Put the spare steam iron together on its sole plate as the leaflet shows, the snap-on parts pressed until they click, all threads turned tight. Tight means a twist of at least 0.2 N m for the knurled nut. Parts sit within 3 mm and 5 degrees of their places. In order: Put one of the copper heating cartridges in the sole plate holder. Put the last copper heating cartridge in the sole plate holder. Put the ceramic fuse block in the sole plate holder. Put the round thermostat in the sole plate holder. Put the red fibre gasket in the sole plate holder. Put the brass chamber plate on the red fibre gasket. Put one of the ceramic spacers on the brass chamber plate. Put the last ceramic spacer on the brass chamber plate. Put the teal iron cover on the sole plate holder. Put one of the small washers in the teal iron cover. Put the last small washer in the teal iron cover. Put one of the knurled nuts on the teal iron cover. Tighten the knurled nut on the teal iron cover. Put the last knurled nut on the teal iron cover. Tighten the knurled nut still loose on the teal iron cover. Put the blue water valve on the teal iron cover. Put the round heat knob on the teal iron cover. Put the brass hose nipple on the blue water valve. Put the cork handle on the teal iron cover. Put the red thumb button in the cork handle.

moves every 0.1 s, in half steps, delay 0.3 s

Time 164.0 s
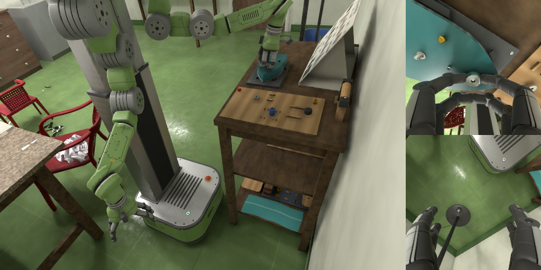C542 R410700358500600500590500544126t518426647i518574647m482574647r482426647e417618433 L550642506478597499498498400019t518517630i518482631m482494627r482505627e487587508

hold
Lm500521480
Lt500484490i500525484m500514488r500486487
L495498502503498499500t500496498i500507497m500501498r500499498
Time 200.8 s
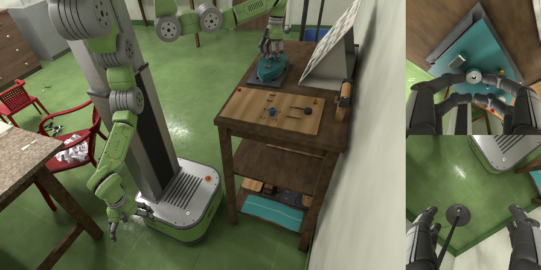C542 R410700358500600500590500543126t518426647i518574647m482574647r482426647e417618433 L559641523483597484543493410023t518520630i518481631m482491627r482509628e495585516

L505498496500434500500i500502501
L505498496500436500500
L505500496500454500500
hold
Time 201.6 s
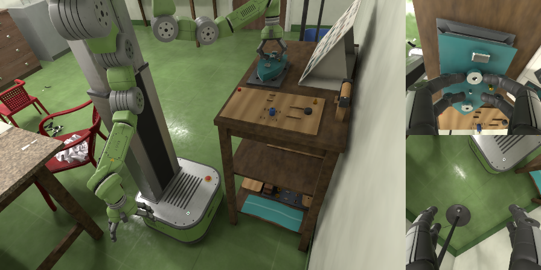C542 R410700358500600500590500543126t518426647i518574647m482574647r482426647e417618433 L562641521500597477595493470027t518522631i518479631m482479631r482521630e490597516

hold
Lt500501500i500505500m500505500r500495500
Li500500499m500505500r500495501
Li500500499m500505500r500495500
Lm500505500r500495500
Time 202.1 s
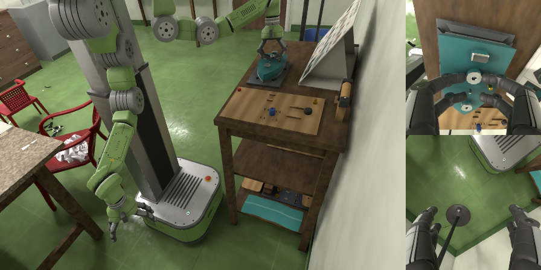C542 R410700358500600500590500543126t518426647i518574647m482574647r482426647e417618433 L562641521500597477595493470022t518519631i518481631m482483631r482517630e490596516

Lt500492497i500511495m500508495r500492495
Lt500483491i500524486m500519486r500481486
Lt500477484i500532475m500526476r500474476
Lt500477484i500533474m500523480r500477480
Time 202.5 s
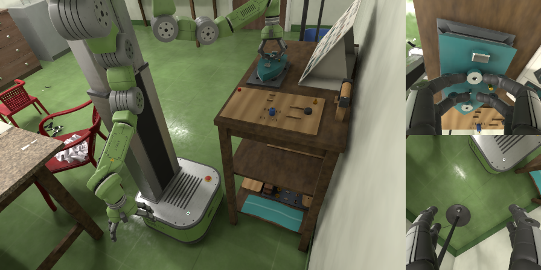C542 R410700358500600500590500543126t518426647i518574647m482574647r482426647e417618433 L562641521500597477595493470024t518521631i518481630m482488631r482512631e490596516

Lt500475484i500535474m500524481r500475481
Lt500476484i500535473
hold
Li500534474m500524481r500477481
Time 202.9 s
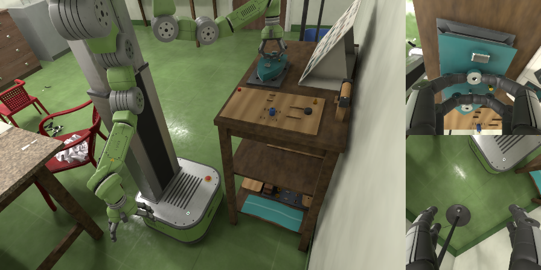C542 R410700358500600500590500543126t518426647i518574647m482574647r482426647e417618433 L562641521499597477595494470020t518518630i518483630m482495625r482506626e490596516

Lt500478485i500532477m500522483r500479483
L492500503499534497500t500480486i500531478m500520484r500480484
L486500506499578497500t500481487i500530480m500519486r500481486
L486502511498606499500t498484489i500526483m500515489r500485489
L488502514500614500500t498482488i500528481m500517488r500483487
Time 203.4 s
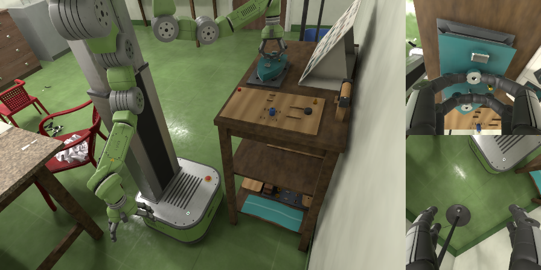C542 R410700358500600500590500543126t518426647i518574647m482574647r482426647e417618433 L562641521499597477595494468019t519517631i518482631m482495627r482505627e490596516

L493498514501584498500t499485491i500525484m500515489r500485489
L502496513501540498500t501483490i500527482m500518487r500482487
Lt501484489i500526482m500518486r500482486
Li500525483m500518487
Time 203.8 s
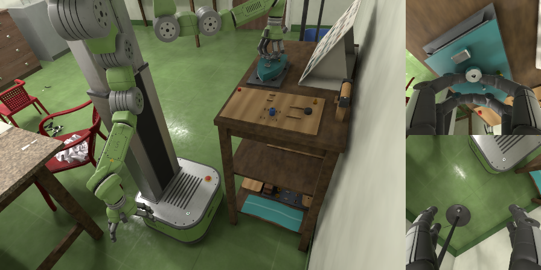C542 R410700358500600500590500543126t518426647i518574647m482574647r482426647e417618433 L558641522483597483550494414015t518515630i518484630m482495627r482505627e494587516

Lt499485490i500523485m500516488r500484488
L514496507501500498500t499493496i500511494m500508495r500492495
L514494507t499500500i500500501m500501500r500499500
Lt501501500i500499500m500499500r500501500
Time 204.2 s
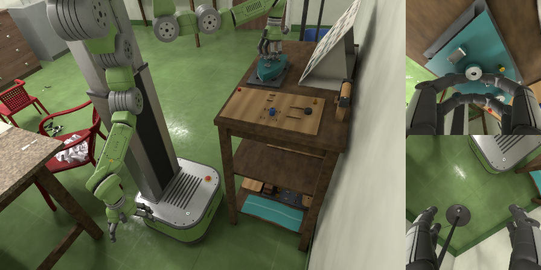C542 R410700358500600500590500543126t518426647i518574647m482574647r482426647e416618433 L557641522482597484542493409014t520516630i518486630m482495627r482505627e494586516

Lt501501499i500499499m500498500r500501500
L507498504t500501499i500500498m500498499r500502499
Lt500502499i500499498m500497500r500503500
Lt500505500i500497498m500490501r500511501
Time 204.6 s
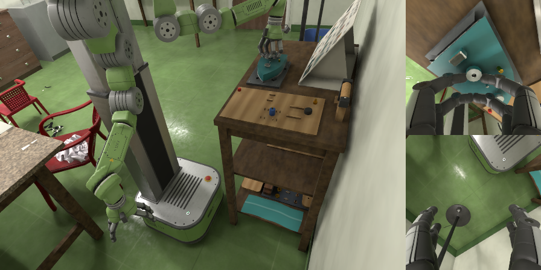C542 R410700358500600500590500543126t518426647i518574647m482574647r482426647e417618433 L559641523483597485542493409021t519518631i518482632m482493628r482507628e495585516

L497496501t500504500i500497499m500489502r500511502
Lt500501500m500491502r500509502
Lt499498500i500500501
L498490499m500497501r500503501
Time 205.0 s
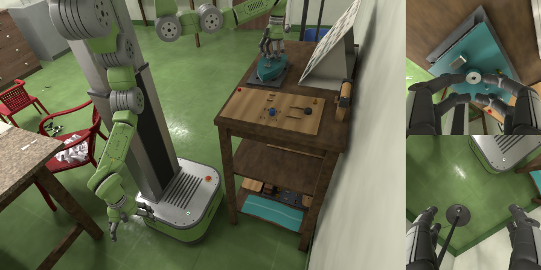C542 R411700358500600500590500543126t518426647i518574647m482574647r482426647e417618433 L559641523482597485542493409028t519522630i518479630m482487628r482513629e495585516

L497472496500498500500
L496458482501484498500i500501500m500499501
Re500498500 L492456455502460496500e478508486
Re500496500 L488464428505440496500e467530476
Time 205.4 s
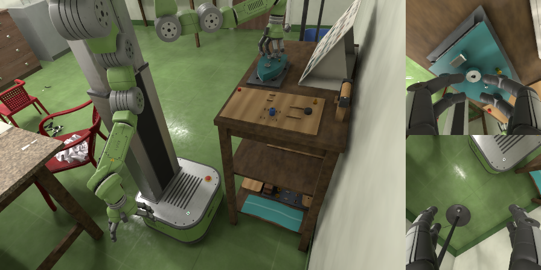C542 R411700358500600500590500543126t518426647i518574647m482574647r482426647e417618433 L559639523482597485542493409028t518521631i518478631m482480630r482520630e495585516

L484478409506430497500
L485494400505426498500
Re500498500 L484504397505422498500e467546472
Re500496500 L485510393506422501500e470532471
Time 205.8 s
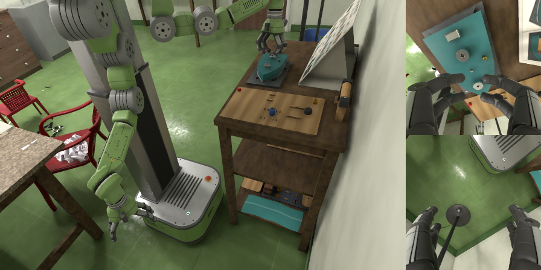C542 R410700358500600500590500543126t518426647i518574647m482574647r482426647e417618432 L558631512491598483568494427027t518521631i518479631m482479631r482520630e491586513

Re500496500 L485512393506422501500e476520472
L486516392506422501500
L486518392506422501500
L486520392505422503500
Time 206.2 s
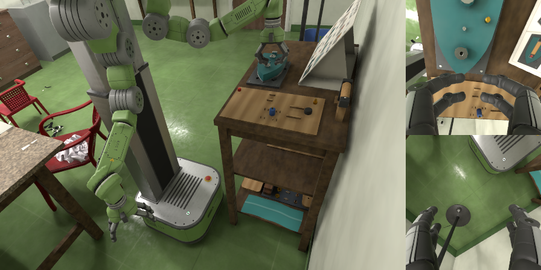C542 R410700358500600500590500543126t518426647i518574647m482574647r482426647e417617432 L556632490501599486597496475027t518521631i518479631m482479631r482520630e483595507

L487522394504422505500
L489522395503422506500
L488522397503422506500
L488524401502424505500
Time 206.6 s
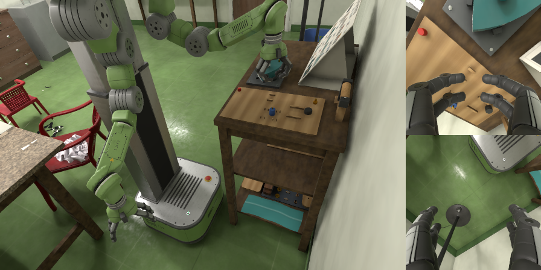C542 R410700358500600500590500543126t518426647i518574647m482574647r482426647e417617432 L553637467505600494595497531027t518521631i518479631m482479631r482520630e483601500

Re500498500 L488526410502428505500e525506452
L490524427500442504500
L493522449498464504500
L496516473497482501500
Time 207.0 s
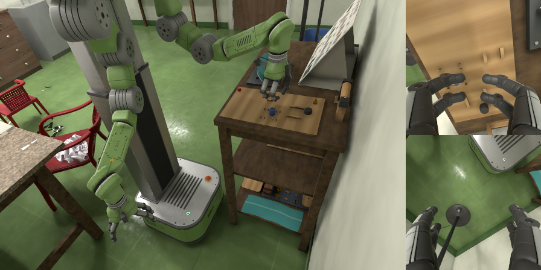C542 R410700358500600500590500543126t518426647i518574647m482574647r482426647e417617432 L551642445502600500564499577027t518521631i518479631m482479631r482520630e489604489

L497506492
hold
hold
hold
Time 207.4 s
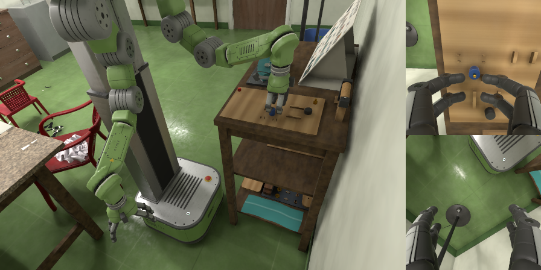C542 R410700358500600500590500543126t518426647i518574647m482574647r482426647e417617432 L550646435500600501544499590027t518521631i518479631m482479631r482520630e493605482

hold
hold
L501500503
hold
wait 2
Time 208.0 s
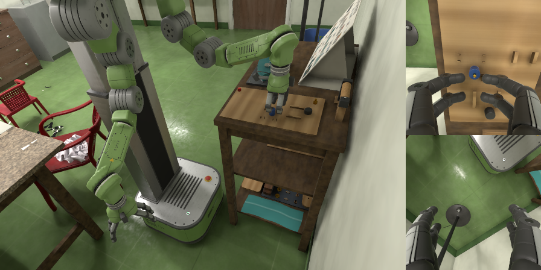C542 R410700358500600500590500543126t518426647i518574647m482574647r482426647e417617432 L550646435500600500544500590027t518521631i518479631m482479631r482520630e492606482

L501504503
L501512503
L501520503
L498526504
L499524502
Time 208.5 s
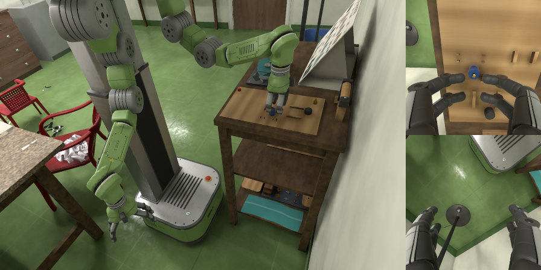C542 R410700358500600500590500543126t518426647i518574647m482574647r482426647e417617432 L550647435500600500544500590027t518521631i518479631m482479631r482520630e493606482

L499518502
L497508501
hold
L499500502
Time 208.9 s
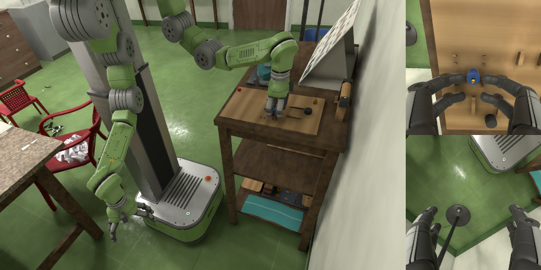C542 R410700358500600500590500543126t518426647i518574647m482574647r482426647e417617432 L550652435500600500544500590027t518521631i518479631m482479631r482520630e492608483

hold
Lt500497500i500503500m500503500r500497500
Lt500495500i500505500m500505500r500495500
Li500505500m500505500
Lt500497500i500505500m500505500r500495500
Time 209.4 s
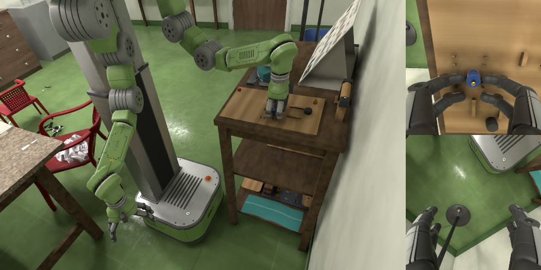C542 R410700358500600500590500543126t518426647i518574647m482574647r482426647e417617432 L550653435500600500544500590027t518521631i518479631m482479631r482520630e492609483

Lt500502500i500500499m500505500r500495500
Li500500499m500505500r500495500
Lm500505500r500495500
Lm500505500r500495500
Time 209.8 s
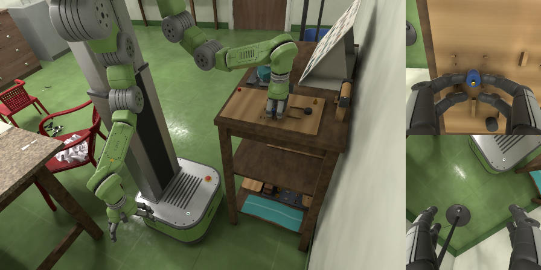C542 R410700358500600500590500543126t518426647i518574647m482574647r482426647e417617432 L550653435500600500544500590019t518517631i518482631m482484631r482515630e492609483

Lm500505500r500495500
Lm500505500r500495500
Lt500496499i500503499m500502498r500498499
Lt500492498i500508497m500507496r500494496
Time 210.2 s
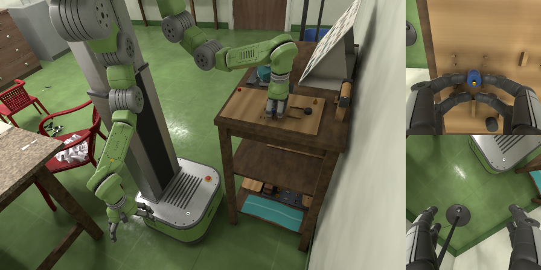C542 R410700358500600500590500543126t518426647i518574647m482574647r482426647e417617432 L550653435500600500544500590021t518519631i518482630m482490631r482510631e492609483

Lt500490495i500513494m500511492r500490492
Lt500491496i500513494m500511493r500489493
Lt501491495i500514493m500511493r500489493
Lt501491496i500514494
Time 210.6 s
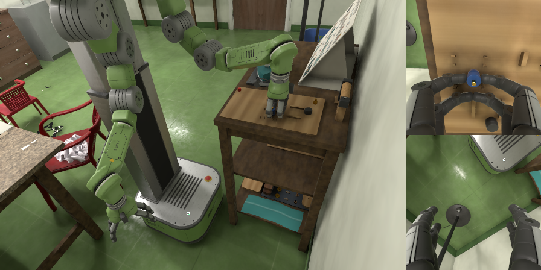C542 R410700358500600500590500543126t518426647i518574647m482574647r482426647e417617432 L550653436500600500544500590018t518517631i518483630m482493630r482506630e492609483

Lr500489494
hold
hold
L499484502
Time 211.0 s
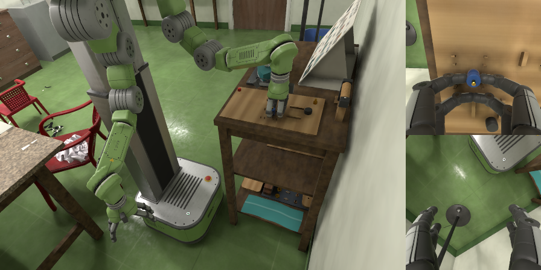C542 R410700358500600500590500543126t518426647i518574647m482574647r482426647e417617432 L550653436500600500544500590016t519516630i518484630m482495629r482505629e492609483

L501468507
L507450526500502500500
L511442548500504500500
Re499510502 L520446571500506500500e500456530
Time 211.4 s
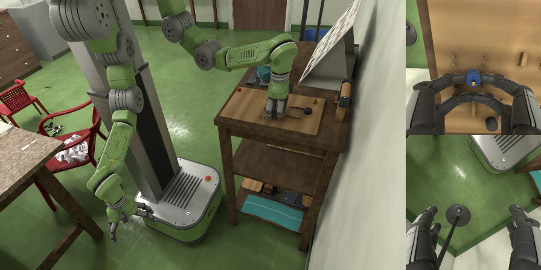C542 R410700358500600500590500543126t518426647i518574647m482574647r482426647e417617432 L550652436500600500544500590016t519516631i518484631m482494629r482505629e492608483

Re501512503 L524456584501506503500e497452537
Re500508500 L526466593501506503500e499456538
L527474595502506501500
L529478596502506501500
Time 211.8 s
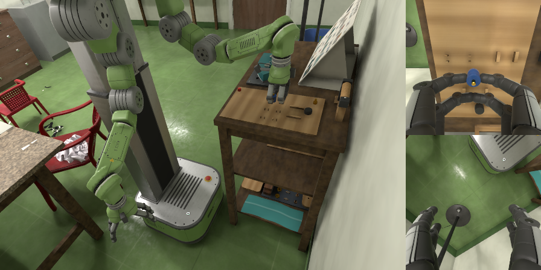C542 R410700358500600500590500544126t518426647i518574647m482574647r482426647e417618433 L553642444501600499547500588016t519516631i518484631m482494629r482505629e492603487

L528482598502506501500
L528484598501506498500
L526486597501506498500
L526488597502506501500
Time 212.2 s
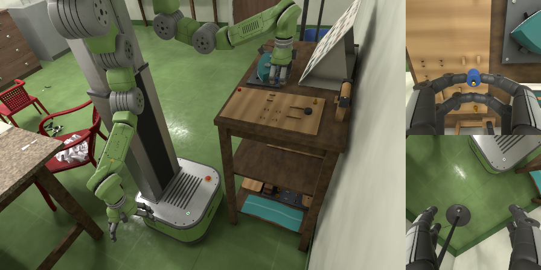C542 R410700358500600500590500543126t518426647i518574647m482574647r482426647e417619433 L560635467500600499551501586016t519516631i518484631m482494629r482505629e492595496

L528492598502506501500
L529496596503506499500i501514493
L527500595503506499500i501514493
L525506592501506498500i501514493
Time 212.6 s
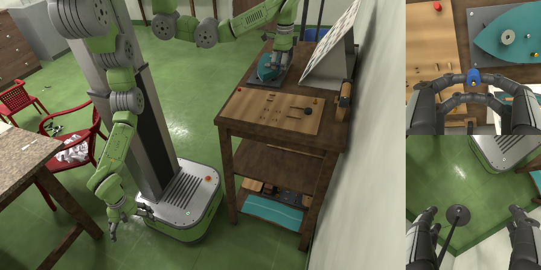C542 R410700358500600500590500543126t518426647i518574647m482574647r482426647e417619433 L565633485500600499555501584016t519516631i518484631m482494629r482505629e493593501

L523512582501504498500i501514493
Re500502500 L515518557i501514493e513498518
L508520533500502500500t499491495i502514493
L502514514i502514493
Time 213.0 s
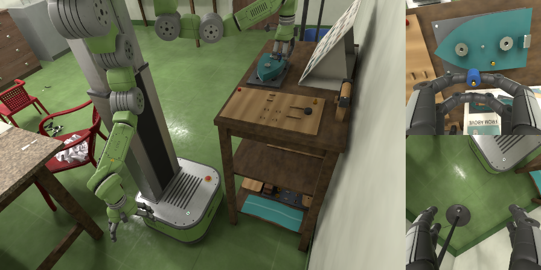C542 R410700358500600500590500544126t518426647i518574647m482574647r482426647e417619433 L571633505500600499558501581016t519516631i518484631m482494629r482505629e497592508

Li502514493
Li502514493
L496498498503500499500i502514493
L498498499i502514493
